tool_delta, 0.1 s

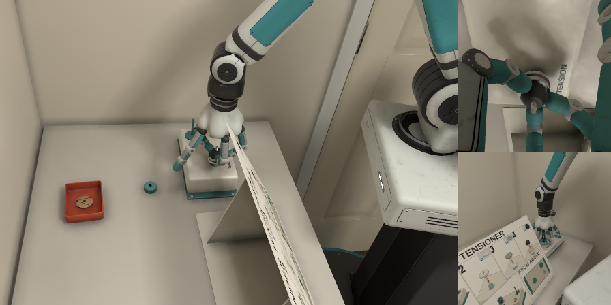R 56 689 767, 0 100 0, 77 0 -64, 22, tips 0 -19 132, 92 -30 144, 11 15 132, -11 16 132, -100 -32 140. Base. Camera 1550, 8 66 75, 99 -12 0

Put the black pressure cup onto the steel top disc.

R500499502500500499503t500498500i500500500m501502500r499501500l500500500
